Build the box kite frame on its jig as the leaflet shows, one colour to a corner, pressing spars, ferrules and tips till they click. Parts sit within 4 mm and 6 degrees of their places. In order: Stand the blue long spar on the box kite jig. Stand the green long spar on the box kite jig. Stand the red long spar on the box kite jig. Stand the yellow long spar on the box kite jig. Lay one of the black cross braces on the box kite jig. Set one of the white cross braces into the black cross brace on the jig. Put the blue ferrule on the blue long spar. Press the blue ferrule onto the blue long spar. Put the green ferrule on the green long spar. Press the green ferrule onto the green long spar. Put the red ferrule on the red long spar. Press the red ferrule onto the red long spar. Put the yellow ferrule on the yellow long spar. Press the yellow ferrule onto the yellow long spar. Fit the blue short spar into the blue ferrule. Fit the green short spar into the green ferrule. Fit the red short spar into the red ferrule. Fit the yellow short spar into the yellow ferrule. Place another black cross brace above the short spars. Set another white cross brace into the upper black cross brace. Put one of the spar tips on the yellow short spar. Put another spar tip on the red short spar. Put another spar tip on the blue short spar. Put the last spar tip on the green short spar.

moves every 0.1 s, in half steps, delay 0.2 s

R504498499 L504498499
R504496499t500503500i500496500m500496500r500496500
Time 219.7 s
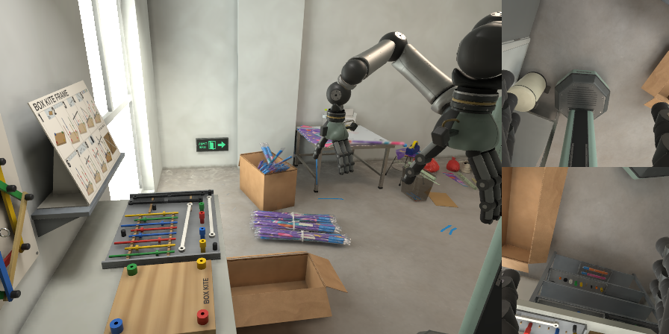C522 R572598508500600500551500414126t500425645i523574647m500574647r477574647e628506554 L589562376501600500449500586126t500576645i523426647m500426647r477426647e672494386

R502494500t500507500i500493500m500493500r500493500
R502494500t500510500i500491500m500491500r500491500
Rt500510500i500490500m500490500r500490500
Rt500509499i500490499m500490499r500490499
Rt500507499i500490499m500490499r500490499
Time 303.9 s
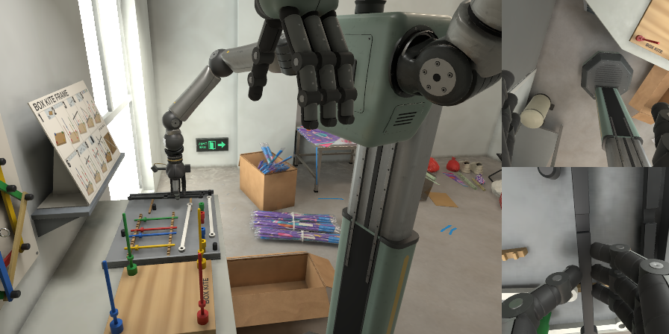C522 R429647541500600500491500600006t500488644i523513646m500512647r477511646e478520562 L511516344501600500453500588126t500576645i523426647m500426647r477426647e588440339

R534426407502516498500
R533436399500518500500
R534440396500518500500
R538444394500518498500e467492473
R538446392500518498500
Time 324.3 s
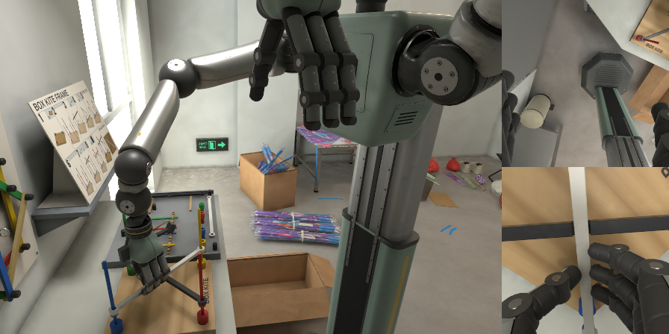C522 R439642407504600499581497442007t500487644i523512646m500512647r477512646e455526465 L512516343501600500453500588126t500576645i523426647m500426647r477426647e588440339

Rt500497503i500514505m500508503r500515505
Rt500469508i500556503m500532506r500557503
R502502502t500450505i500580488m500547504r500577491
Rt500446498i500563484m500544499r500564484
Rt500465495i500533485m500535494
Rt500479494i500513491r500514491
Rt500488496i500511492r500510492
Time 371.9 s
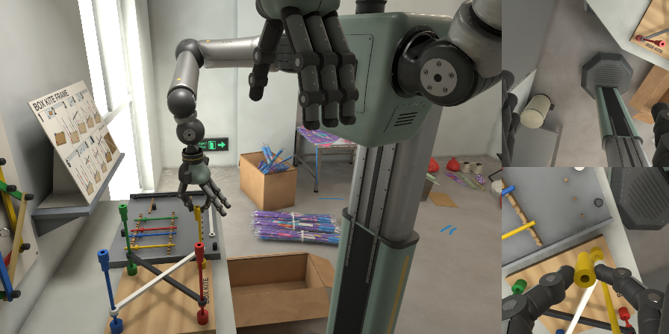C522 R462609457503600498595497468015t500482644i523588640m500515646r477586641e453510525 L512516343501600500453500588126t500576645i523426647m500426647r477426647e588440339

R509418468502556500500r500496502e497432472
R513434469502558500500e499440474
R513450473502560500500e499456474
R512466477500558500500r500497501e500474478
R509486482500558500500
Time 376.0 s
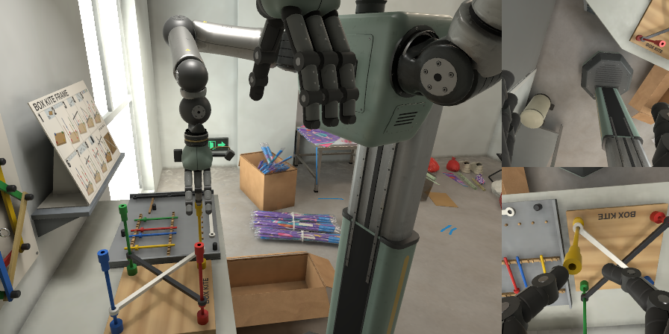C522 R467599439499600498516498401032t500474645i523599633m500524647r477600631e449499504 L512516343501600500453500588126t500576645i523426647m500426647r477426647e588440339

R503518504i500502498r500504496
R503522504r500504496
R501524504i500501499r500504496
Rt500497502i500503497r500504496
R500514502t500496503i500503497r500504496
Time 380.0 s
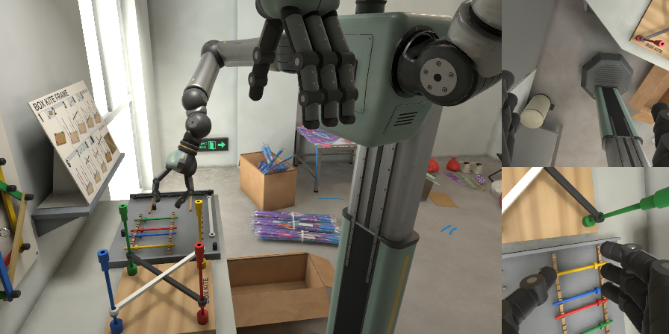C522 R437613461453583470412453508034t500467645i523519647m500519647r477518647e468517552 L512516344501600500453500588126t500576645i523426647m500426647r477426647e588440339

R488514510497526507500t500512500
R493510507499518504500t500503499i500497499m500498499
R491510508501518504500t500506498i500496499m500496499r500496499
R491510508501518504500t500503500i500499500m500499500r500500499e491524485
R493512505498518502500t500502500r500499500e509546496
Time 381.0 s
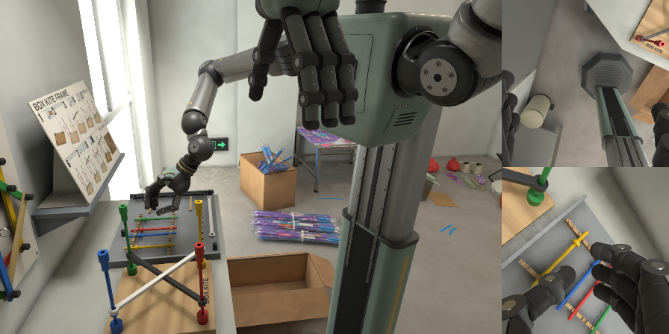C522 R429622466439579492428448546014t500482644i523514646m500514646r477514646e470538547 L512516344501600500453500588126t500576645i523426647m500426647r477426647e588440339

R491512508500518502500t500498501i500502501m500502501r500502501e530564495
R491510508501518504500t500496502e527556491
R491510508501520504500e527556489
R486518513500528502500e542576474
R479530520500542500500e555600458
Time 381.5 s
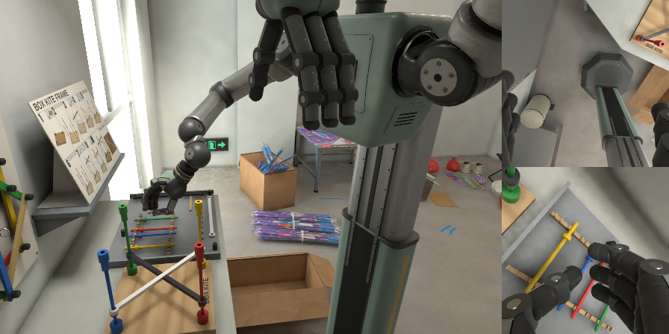C522 R426625469437577503438447558010t500485644i523513646m500513646r477514646e479554546 L512516343501600500453500588126t500576645i523426647m500426647r477426647e588440339

R476536525500550498500e563602444
R477540529499556494500e565594433
R481548532495558485500e565586421
R487546531489552473500e566574413
R493544530480546465500e564566401
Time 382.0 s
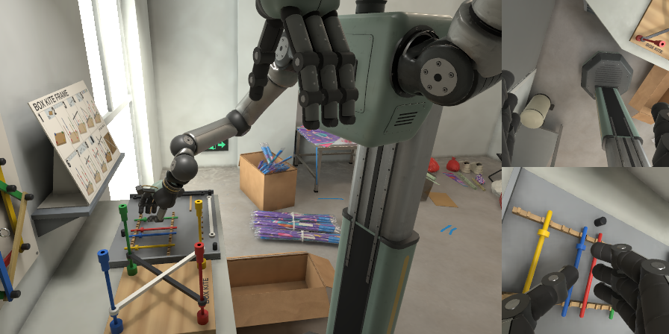C522 R420635477448581528466450580013t500484645i523514647m500514647r477515647e497580530 L512516343501600500453500588126t500576645i523426647m500426647r477426647e588440339

R497540529471536461500e549552388
R498532521467524463500
R498524511470514469500
R496514503476506478500
R496508501483502487500
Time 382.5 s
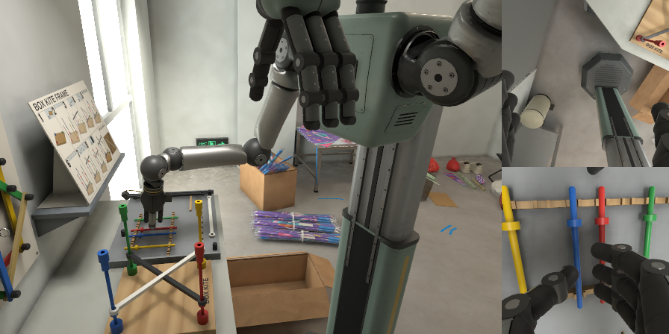C522 R419648485489598518484481597013t500484645i523514647m500514647r477515647e508592501 L512516343501600500453500588126t500576645i523426647m500426647r477426647e588440339

R500506498493502493500
R500502500498500498500
R500502500
hold
hold
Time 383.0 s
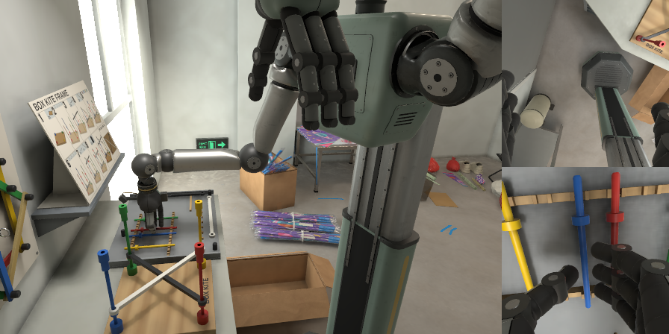C522 R419651485499600507484492598013t500484645i523514647m500514647r477515647e505592496 L512516343501600500453500588126t500576645i523426647m500426647r477426647e588440339

hold
R502498502
R502506502
R498524500498500502500
R496532503
R499524504
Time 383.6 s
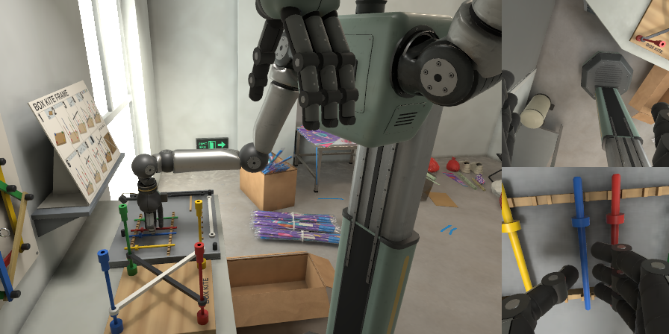C522 R418652484498600507485492599013t500484645i523514647m500514647r477515647e505591498 L512516343501600500453500588126t500576645i523426647m500426647r477426647e588440339

R500512500
R502504500
hold
hold
hold
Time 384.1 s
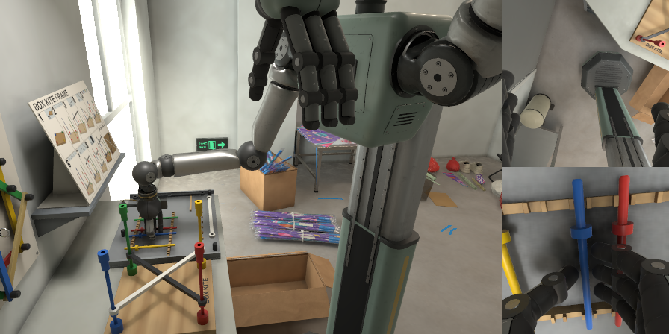C522 R418657485498600507485493599013t500484645i523514647m500514647r477515647e504591500 L512516343501600500453500588126t500576645i523426647m500426647r477426647e588440339

Rt500502500i500497500m500497500r500497500
Rt500504500i500495500m500495500r500495500
Rt500505500i500495500m500494500r500495500
Rt500505500i500495500m500494500r500495500
Rt500499500i500499500m500497500r500495500
Rt500502499i500498499m500498499r500499499
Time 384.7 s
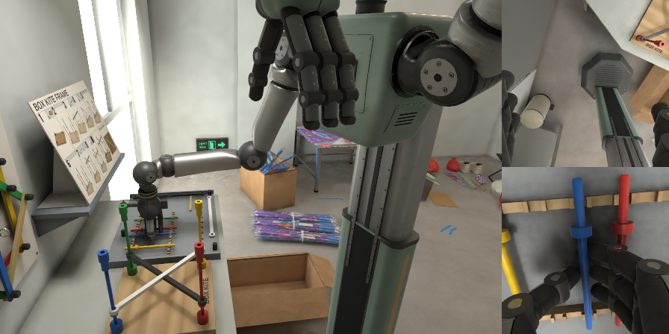C522 R418657485498600507485493599005t500487645i523510647m500510648r477510647e504591500 L512516343501600500453500588126t500576645i523426647m500426647r477426647e588440339

Rt500511495i500494497m500494497r500495497
Rt500518491i500490496m500490495r500492496
Rt500521489i500489495m500488494r500490495
Rm500489495r500490496
Rt500519490
hold
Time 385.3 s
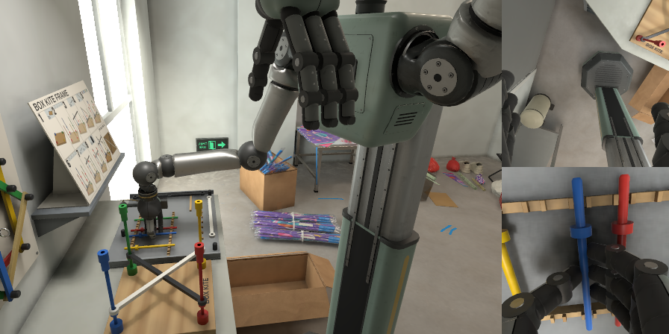C522 R418657485498600507485493599002t500489644i523509646m500509647r477509646e504591500 L512516343501600500453500588126t500576645i523426647m500426647r477426647e588440339

Rt500519491
R502494500
R502486500
R502472498499500504500
R503452491496496511500
R506432477494490521500
R509414460490484536500
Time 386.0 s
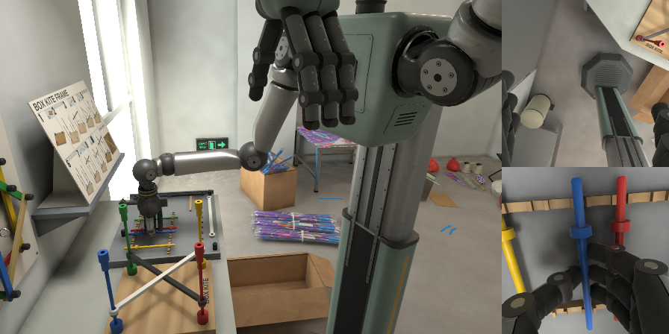C522 R418653484495600506484493599002t500489644i523509646m500509647r477509646e508592498 L511516343501600500453500588126t500576645i523426647m500426647r477426647e588440339

R511400445488478545500
R511398439484478546500
R509398435482478546500e552508517
R508402433480476546500e542504541
R508404433478474547500
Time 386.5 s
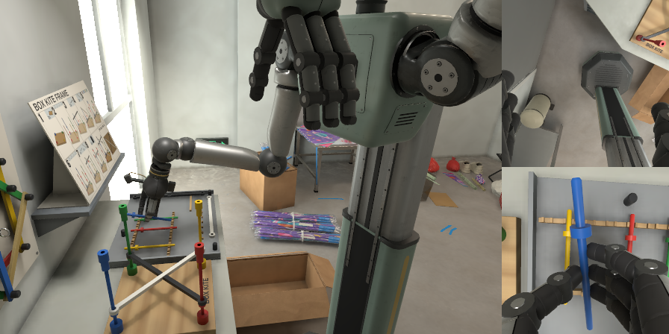C522 R419628471460591492470496595002t500489644i523509646m500509647r477509646e525596497 L512516343501600500453500588126t500576645i523426647m500426647r477426647e588440339

R508406433476476545500
R508406430473476541500
R509408425473476539500
R508414421473478539500
R507418415472478537500
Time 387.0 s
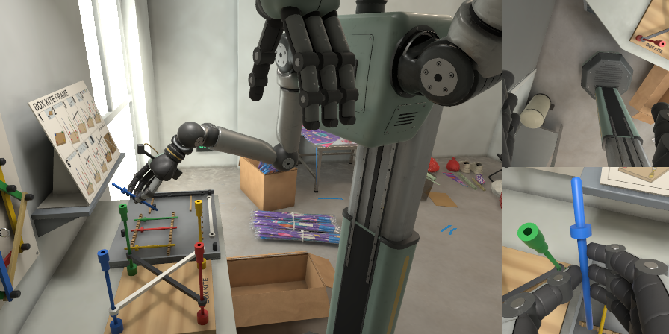C522 R421598449431560460448498586002t500489644i523509646m500509647r477509646e534595511 L512516344501600500453500588126t500576645i523426647m500426647r477426647e588440339

R507424411473480533500
R507432405475482529500
R508440399476484527500
R510450395480486522500
R513462388483488517500
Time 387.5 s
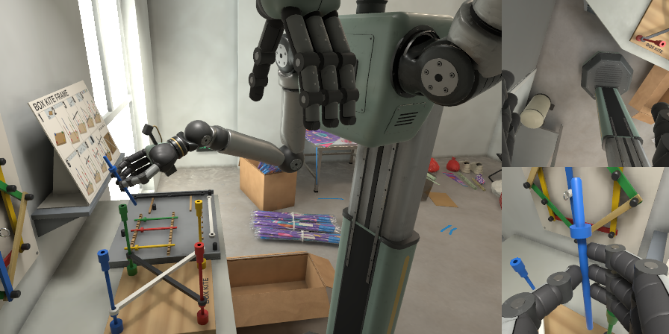C522 R423579425427529438435500576002t500489644i523509646m500509647r477509646e536596503 L512516343501600500453500588126t500576645i523426647m500426647r477426647e588440339

R512470384484490515500
R511482392484490515500
R509500415486490515500
R507514446488492512500e491498485
R504522475491494508500e492500499
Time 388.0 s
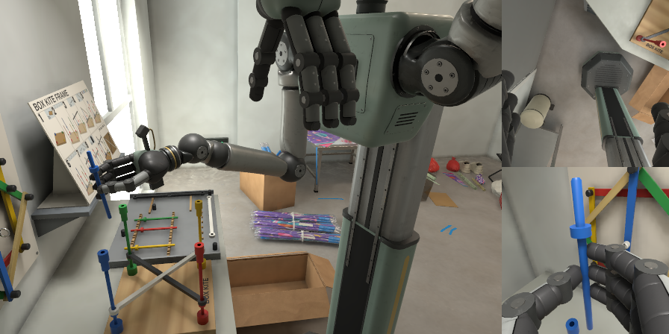C522 R425571395432507427427500568002t500489644i523509646m500509647r477509646e535596486 L512516343501600500453500588126t500576645i523426647m500426647r477426647e588440339

R503524495494496503500e497502505
R502516502e499502504
R502506502
R500502502
hold
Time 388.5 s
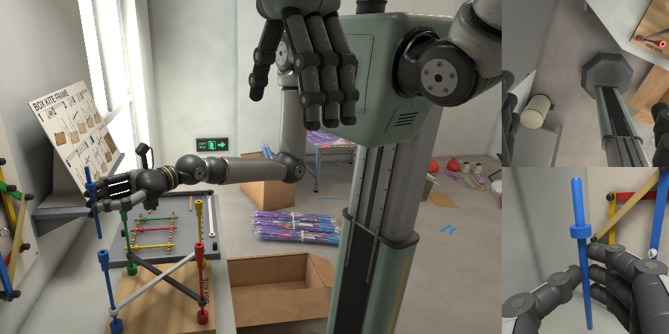C522 R426576389434500425425500566002t500489644i523509646m500509647r477509646e534596487 L512516343501600500453500588126t500576645i523426647m500426647r477426647e588440339

hold
hold
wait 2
R501498506
hold
hold
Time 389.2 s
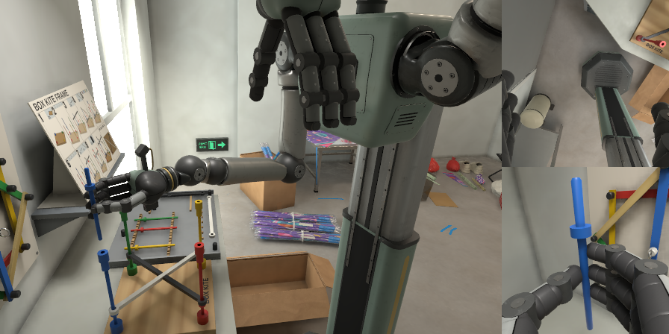C522 R426576389434500425425500566002t500489644i523509646m500509647r477509646e534596487 L512516343501600500453500588126t500576645i523426647m500426647r477426647e588440339

R503522506
R503544508
R501536504
R498520498
R495510497
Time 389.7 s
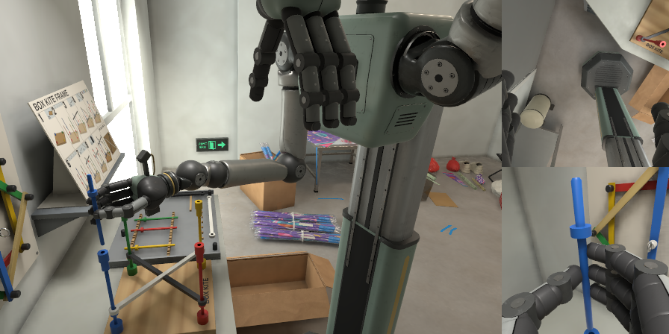C522 R426582390434500425425500566002t500489644i523509646m500509647r477509646e535596488 L512516343501600500453500588126t500576645i523426647m500426647r477426647e588440339

R498506498
R500506502
R501506504
Rt500518491m500488495r500489495
hold
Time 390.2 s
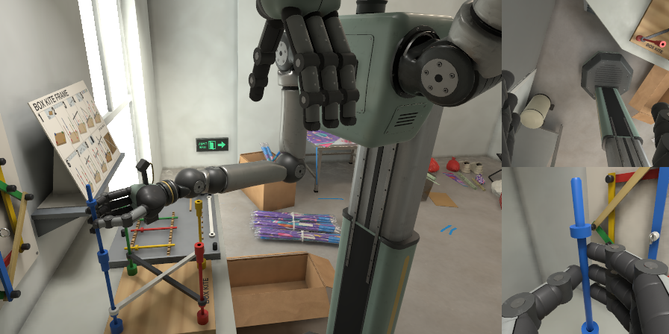C522 R425585389434500425425500566002t500489644i523509646m500509647r477509646e535596488 L512516343501600500453500588126t500576645i523426647m500426647r477426647e588440339

hold
R502510502t500523487i500487494m500486493r500487494
R503522504t500524486i500486494m500485493r500486493
R503524504
R503522504t500524486
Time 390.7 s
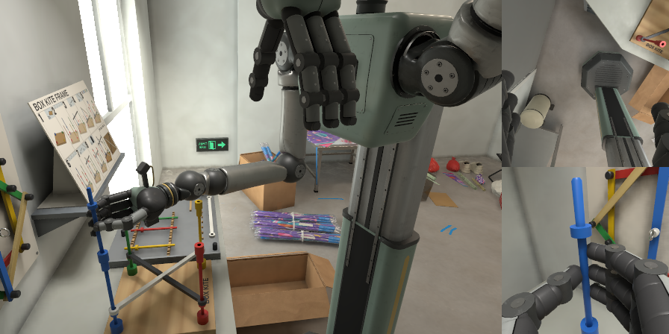C522 R425589389434500425425500566001t500489644i523509646m500509646r477509646e535596488 L512516343501600500453500588126t500576645i523426647m500426647r477426647e588440339

R502520502
R500524502
R500518502
R500508502
R500502502
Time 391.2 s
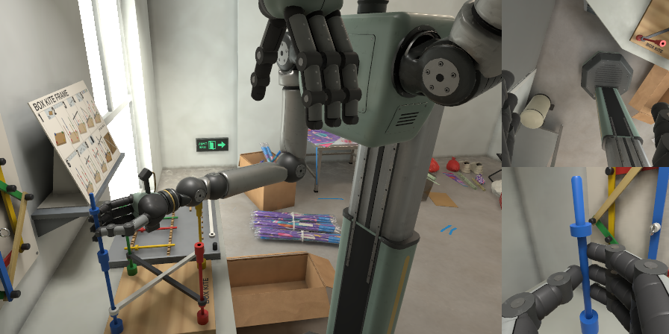C522 R425590389434498425425500566001t500490644i523509646m500509646r477509646e535596488 L512516343501600500453500588126t500576645i523426647m500426647r477426647e588440339

R500496502
hold
hold
R503496504t500518491i500489496m500488495r500489496
R503496506t500506498i500496499m500496499r500496499
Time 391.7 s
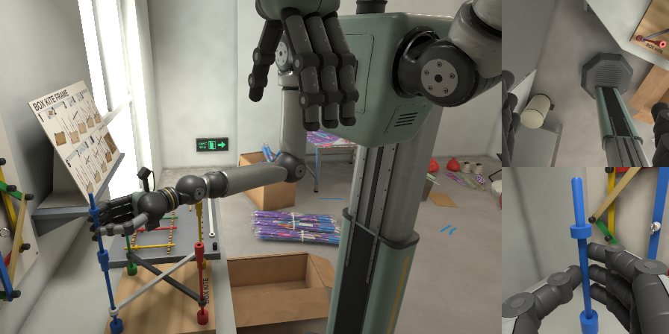C522 R425590389434500425425500566001t500490644i523509646m500509646r477509646e535596488 L512516343501600500453500588126t500576645i523426647m500426647r477426647e588440339

R503496506t500499500i500501500m500501500r500500499
R508498509r500500499
R518498521t500500499r500501499
R527498540504502497500t500500499i500501500m500501500
R524498565518512485500t500497500i500504500m500504500r500503501
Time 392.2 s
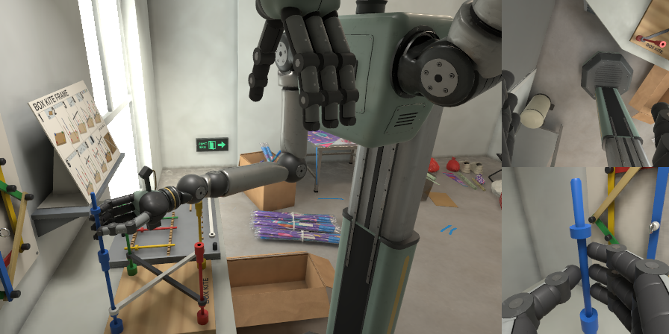C522 R427590392434501425425500566005t500488644i523510647m500510647r477510646e537597490 L512516343501600500453500588126t500576645i523426647m500426647r477426647e588440339

R512498587533520470500r500504501
R501500599538524461500t500497501
R491502609537526457500
R484506615535526455500
R482508613531524456500e454502492
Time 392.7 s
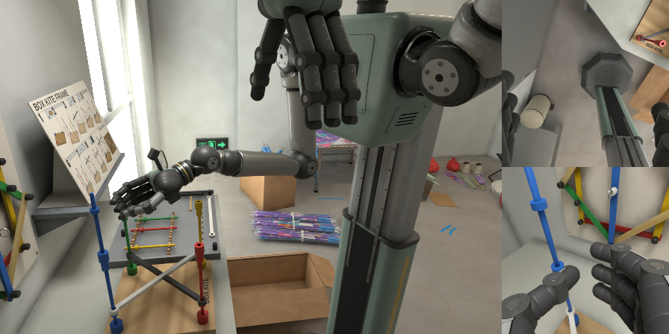C522 R429591419428543445440500580012t500485645i523514647m500514647r477514647e545596494 L512516343501600500453500588126t500576645i523426647m500426647r477426647e588440339

R482512615529522456500
R482520615527522457500
R481530611523520457500
R481540607520518462500
R482550605518518464500
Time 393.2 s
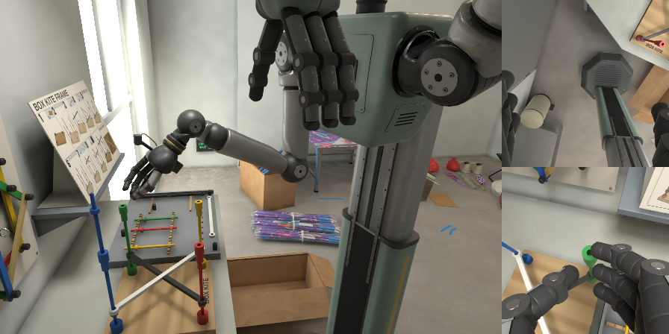C522 R424597447442576471455500589012t500485645i523514647m500514647r477514647e535596485 L512516343501600500453500588126t500576645i523426647m500426647r477426647e588440339

R482556603514516467500
R483560599511516470500
R484566594511514472500
R486572592512512474500
R485574588508512476500
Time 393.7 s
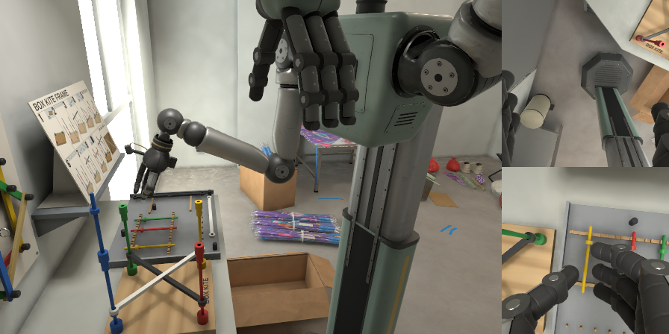C522 R420614475466593489469501595012t500485645i523514647m500514647r477514647e523595486 L512516343501600500453500588126t500576645i523426647m500426647r477426647e588440339

R488578590506512477500
R487576586506510479500
R487578584506510479500
R488576579506510479500
R492566567505508483500
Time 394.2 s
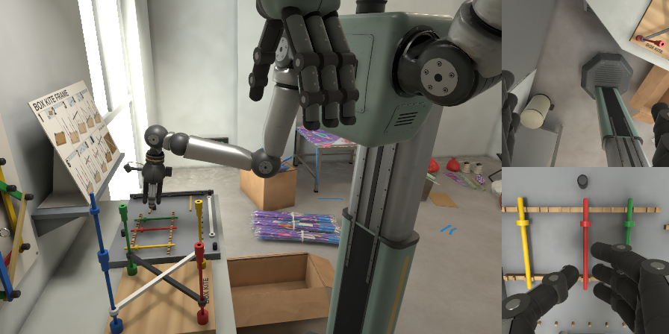C522 R416636499487599497480501598012t500485645i523514647m500514647r477514647e513594494 L512516343501600500453500588126t500576645i523426647m500426647r477426647e588440339

R495550550504506487500
R499538531503504491500
R501526516501502496500
R501514506
R500506502
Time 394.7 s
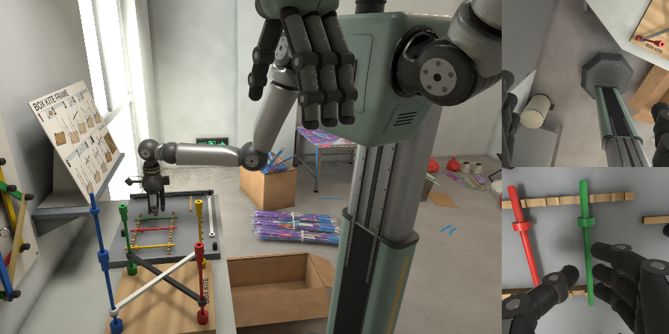C522 R414650511500600500485500599012t500485645i523514647m500514647r477514647e505591500 L512516344501600500453500588126t500576645i523426647m500426647r477426647e588440339

R502502500
hold
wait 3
R504500497
hold
R502498498
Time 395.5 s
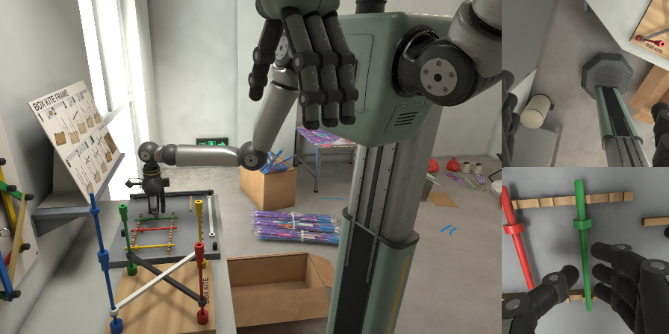C522 R414651511500600500485500599012t500485645i523514647m500514647r477514647e505591500 L512516343501600500453500588126t500576645i523426647m500426647r477426647e588440339

hold
hold
R501516504
R499532504
R501528504
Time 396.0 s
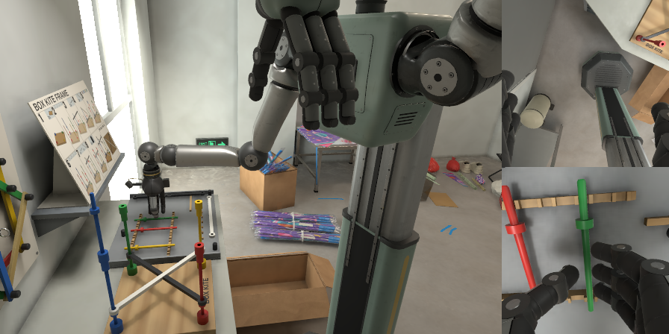C522 R414652510499600500485500599012t500485645i523514647m500514647r477514647e505591500 L512516343501600500453500588126t500576645i523426647m500426647r477426647e588440339

R502516502
hold
hold
hold
Rt500503500i500496500m500496500r500496500
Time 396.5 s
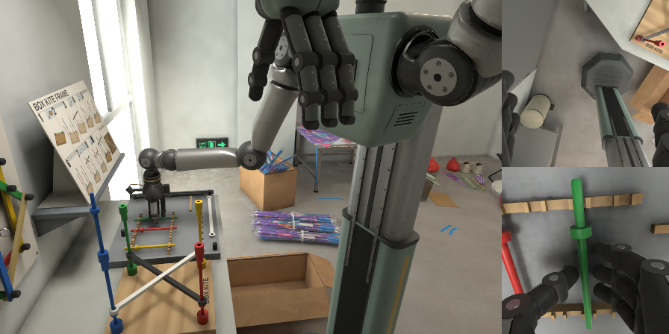C522 R414657511500600500485500599012t500485645i523514647m500514647r477514647e504591500 L512516343501600500453500588126t500576645i523426647m500426647r477426647e588440339

Rt500505500i500495500m500494500r500495500
Ri500494500r500495500
Rt500505500i500494500m500494500r500495500
Rt500501499i500499499m500498499r500499499
Rt500508496i500495497m500495497r500496498
R502500500t500516492i500492496m500491496r500492496
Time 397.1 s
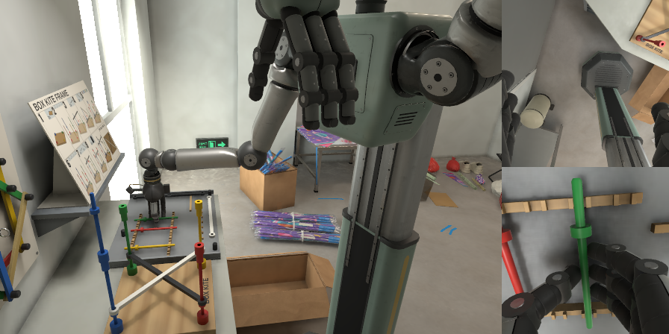C522 R414657511499600500485500599004t500487646i523510648m500510648r477510647e504591500 L512516343501600500453500588126t500576645i523426647m500426647r477426647e588440339

Rt500521489i500489495m500488495r500489495
hold
Rt500519490
Rr500490496
hold
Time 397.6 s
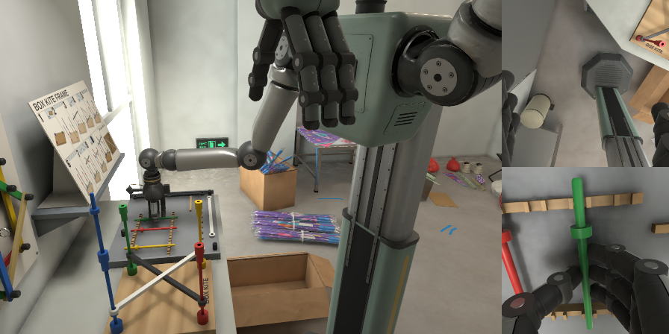C522 R414657511500600500485500599002t500489644i523509646m500509647r477509646e504591500 L512516343501600500453500588126t500576645i523426647m500426647r477426647e588440339

hold
R502488500
R502476498500502502500
R503458491499508508500
R505444481497514519500
R504430455498516533500
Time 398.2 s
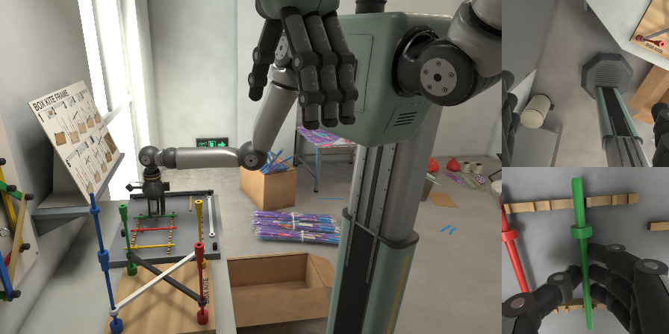C522 R414652510497600500488500599002t500489644i523509646m500509647r477509646e506592499 L511516344501600500453500588126t500576645i523426647m500426647r477426647e588440339

R506422430498514545500
R508418417497508551500
R507422415499502551500e586512515
R507424415497494549500e575506535
R506424418496488547500e564500541
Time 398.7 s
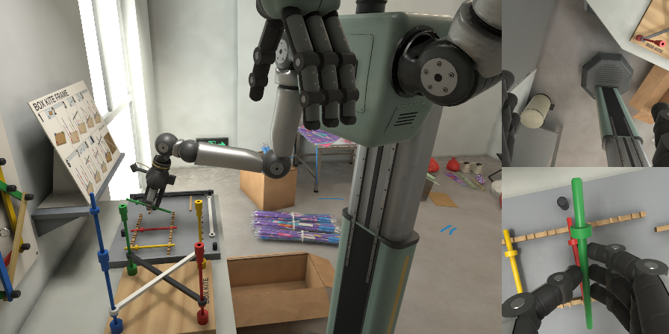C522 R414631492457590500497499600002t500489644i523509646m500509647r477509646e528596496 L512516343501600500453500588126t500576645i523426647m500426647r477426647e588440339

R506420422494482548500e554498531
R507418424494478546500
R507414424492474544500
R505414424489472543500e539496491
R505416428487472541500e527496505
